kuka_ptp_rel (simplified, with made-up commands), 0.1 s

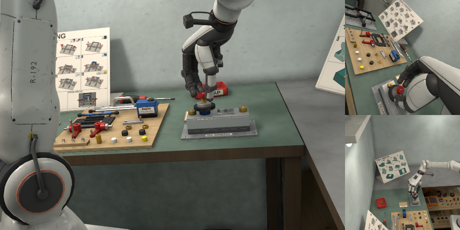R joints 37 8 100 16 85 -120, 534 -180 116, 1 1 -100, 69 72 2, 34, tips 21 39 177, 34 94 178, 9 94 178, -14 57 94, -30 55 84. Torso joints 409. Base. Camera -377 -433 400, 88 33 -34, 31 -94 -11

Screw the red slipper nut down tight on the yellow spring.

GRIP(27.1)
SET_thumb({thumb_x -0.1, thumb_y 6.0, thumb_z -0.1})
SET_index({index_x 0.0, index_y -4.3, index_z -0.3})
SET_middle({middle_x 0.0, middle_y -4.4, middle_z 0.3})
